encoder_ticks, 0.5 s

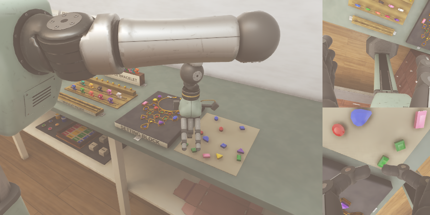R joints 105 75 -126 118 -73 -4 -67, 379 -411 43, -7 -2 -100, -95 -31 7, 16, tips 0 -18 129, 23 100 131, 0 16 131, -23 103 129. L joints 152 4 -140 72 -85 69 -139, 541 141 495, 0 0 -100, 0 -100 0, 126, tips 0 76 145, 23 -74 147, 0 -74 147, -23 -74 147. Torso joints 728. Base. Camera -313 -558 589, 80 29 -53, 33 -94 -1
3248,2897,619,3388,1213,2001,1283,16,0,-18,129,23,100,131,0,16,131,-23,103,129,3778,2099,451,2870,1086,2836,464,126,0,76,145,23,-74,147,0,-74,147,-23,-74,147,728,0,0,2048

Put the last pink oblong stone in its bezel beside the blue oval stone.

3240,3074,616,3372,1202,1947,1092,16,0,-18,129,23,103,129,0,16,130,-23,103,129,3776,2098,449,2868,1087,2836,463,126,0,76,145,23,-74,147,0,-74,147,-23,-74,147,728,0,0,2048
